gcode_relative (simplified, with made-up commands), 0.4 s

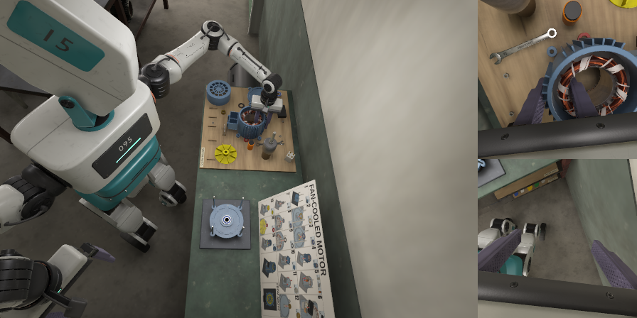R 310 -314 357, 0 0 -100, 0 -100 0, 128. L 367 521 58, 2 -5 -100, -90 -43 0, 39. Base. Camera 556 -173 1019, -17 44 -88, 85 51 9

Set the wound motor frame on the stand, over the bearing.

T2 G91 G1 X-1.0 Y0.4 Z24.0 A1.6 B0.5 C0.2 S24.8
